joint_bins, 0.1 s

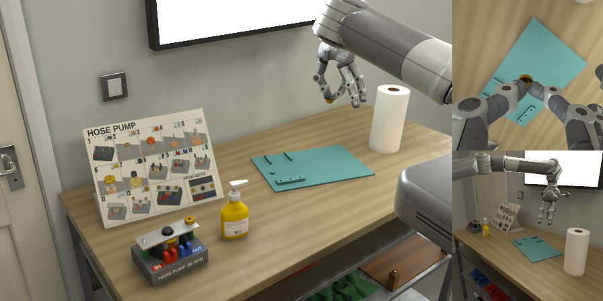R joints -20 74 -77 67 39 102 79, 734 -158 1058, 1 0 -100, -91 -42 0, 0, tips 0 -12 176, 30 94 176, 0 10 178, -30 98 175. Torso joints 873. Base. Camera -307 716 1535, 80 -38 -46, -44 -90 -1

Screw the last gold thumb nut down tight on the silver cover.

116 125 126 140 129 127 124 0 128 128 128 128 128 128 128 128 128 128 128 128 128 128 128 128
